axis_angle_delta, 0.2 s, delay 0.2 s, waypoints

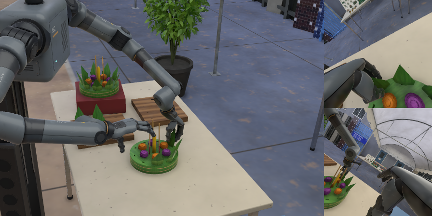R 417 -159 272, 37 35 -86, 76 42 50, 96, tips 17 -13 122, 29 106 123, 6 107 125, -18 107 121. L 549 175 74, -22 -18 -96, -72 -63 28, 23, tips 17 -27 124, 25 -66 125, 6 -66 125, -13 -41 62. Base. Camera 547 -1357 1038, -3 88 -47, 100 5 3

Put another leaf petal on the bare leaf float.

right position: 0.0 0.0 0.0; rotation: 0.24 0.42 0.88 0.9; thumb: 0.0 0.0 0.0; index: 0.0 0.0 0.0; middle: 0.0 0.0 0.0; ring: 0.0 0.0 0.0
left position: 0.5 0.0 1.0; gripper: 2.4; thumb: 0.0 0.0 0.0; index: 0.0 0.0 0.0; middle: 0.0 0.0 0.0; ring: 0.0 0.1 0.4
base: 0.0 0.0 0.0
